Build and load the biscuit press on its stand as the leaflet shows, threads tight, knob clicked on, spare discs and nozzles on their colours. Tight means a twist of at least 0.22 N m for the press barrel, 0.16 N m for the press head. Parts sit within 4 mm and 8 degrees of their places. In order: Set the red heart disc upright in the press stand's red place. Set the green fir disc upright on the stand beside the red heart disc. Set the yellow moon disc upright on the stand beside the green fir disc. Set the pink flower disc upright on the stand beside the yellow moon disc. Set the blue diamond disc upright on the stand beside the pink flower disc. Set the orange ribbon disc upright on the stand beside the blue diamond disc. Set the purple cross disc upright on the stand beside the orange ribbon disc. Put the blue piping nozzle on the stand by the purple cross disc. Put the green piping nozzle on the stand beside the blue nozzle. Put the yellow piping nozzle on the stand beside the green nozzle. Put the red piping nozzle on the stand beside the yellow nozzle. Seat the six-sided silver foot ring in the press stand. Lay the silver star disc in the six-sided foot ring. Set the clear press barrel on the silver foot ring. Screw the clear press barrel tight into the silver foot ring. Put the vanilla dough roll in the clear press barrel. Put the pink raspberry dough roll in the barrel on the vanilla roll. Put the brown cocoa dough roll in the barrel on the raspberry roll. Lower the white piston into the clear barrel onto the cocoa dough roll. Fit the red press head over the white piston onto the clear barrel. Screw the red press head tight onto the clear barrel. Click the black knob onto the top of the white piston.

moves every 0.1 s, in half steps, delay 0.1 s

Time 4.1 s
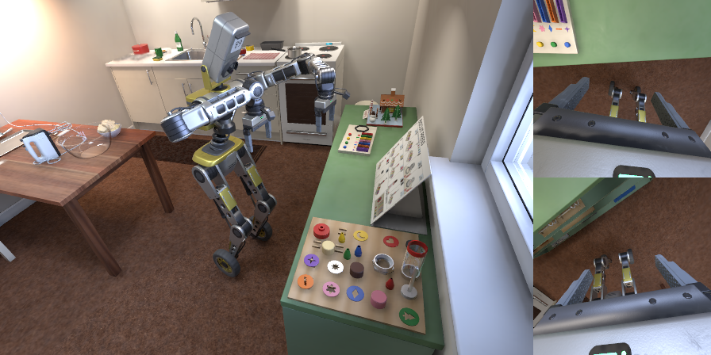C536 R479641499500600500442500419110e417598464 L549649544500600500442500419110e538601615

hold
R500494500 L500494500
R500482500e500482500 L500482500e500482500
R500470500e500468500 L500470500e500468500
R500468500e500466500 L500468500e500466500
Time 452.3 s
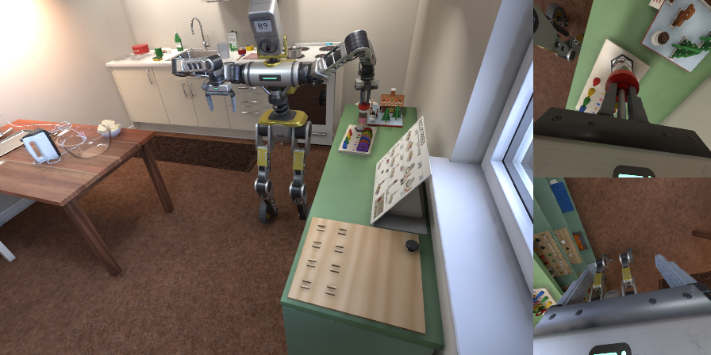C536 R433634576500600500405500532110e381592624 L615664628500600500598500481019e585574573

L502502501500606500500e504502501
L502502501500606500500e502506499
L500502500500608500500
L500502500500604500500e500502500
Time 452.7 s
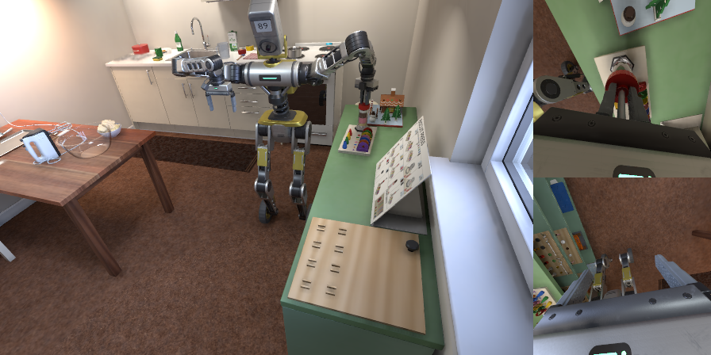C536 R433634576500600500405500532110e381592624 L615665629500600500558500418022e585575573

L500502500500586500500e503506497
L500500500500562500500
L500500500500534500500
L500500500500514500500
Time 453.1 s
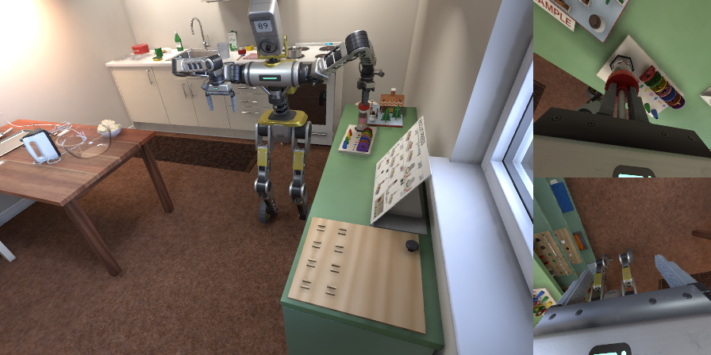C536 R434634576500600500405500532110e381592624 L615665628500600500510500400021e585574573

hold
hold
L500500500500502500515
hold
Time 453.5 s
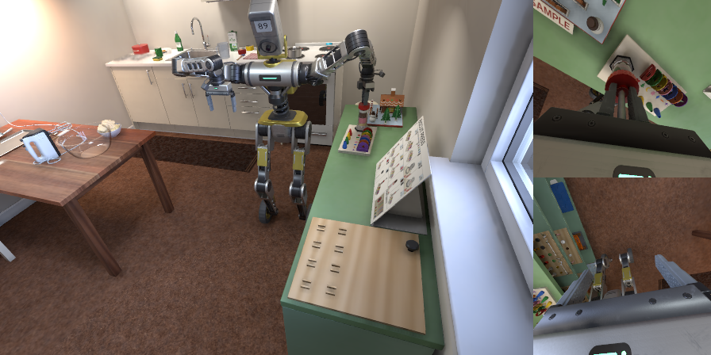C536 R433634576500600500405500532110e381592624 L615665628500600500505500400020e585574574

hold
hold
L500496500
L500488500
L509476498501498498518e491506489
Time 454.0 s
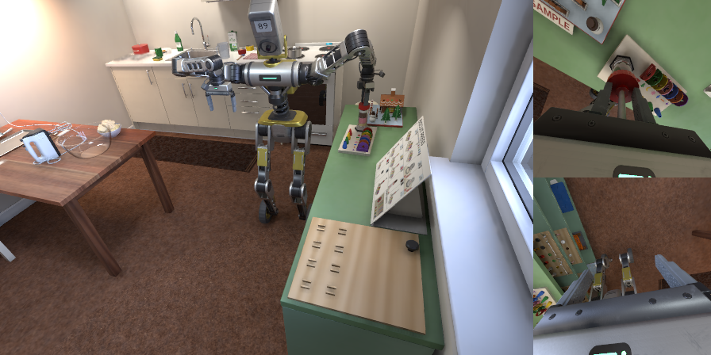C536 R433634576500600500405500532110e381592624 L615664628500600500504500400035e585574574

L524466497502494494500e490520478
L548462493502488486500e492524477
L574466490504482480500e496518484
L588470490503478476500e501514490
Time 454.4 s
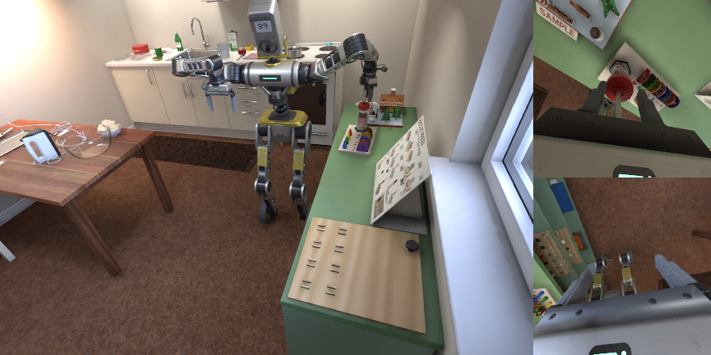C536 R433634576500600500405500532110e381592624 L621658628505600501508500400053e582577570

L590474491503476474500
L576478491504480478500
L554484493503486484500
L532490497501492490500
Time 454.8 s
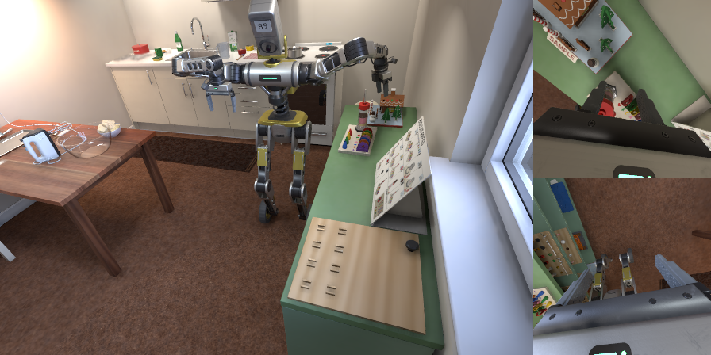C536 R433634576500600500405500532110e381592624 L639652625521598506524500403053e583580568

hold
hold
hold
hold
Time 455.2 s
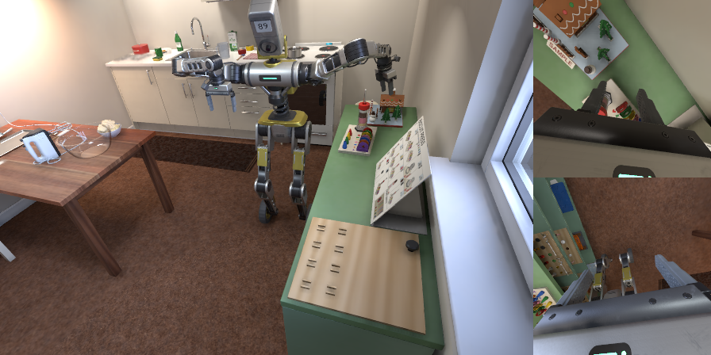C536 R433634576500600500405500532110e381592624 L643651625525596507528500404053e583580568

hold
B503500500
B507500500
L501500498 B513500500
B518500500
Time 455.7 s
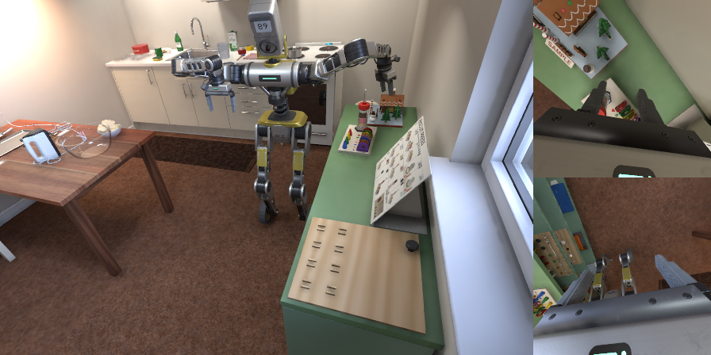C536 R433634575500600500405500532110e381592623 L642651624525596507528500404053e583580567

B523500500
B528500500
B533500500
B537500500
